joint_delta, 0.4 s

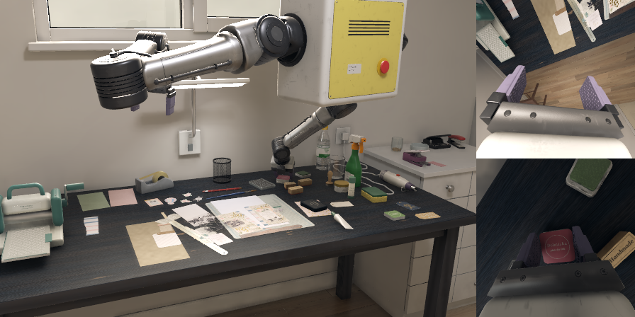R joints 48 23 -93 44 30 -53 -71, 592 -339 33, 34 -45 -83, -80 -60 0, 55. L joints -18 77 22 137 -99 97 -6, 319 408 442, 9 0 -100, -74 -67 -7, 94. Torso joints 525. Base. Camera -870 953 670, 78 -56 -28, -58 -82 1

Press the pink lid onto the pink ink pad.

R496492501481500510497490 L500499502500500501499500 B500500500
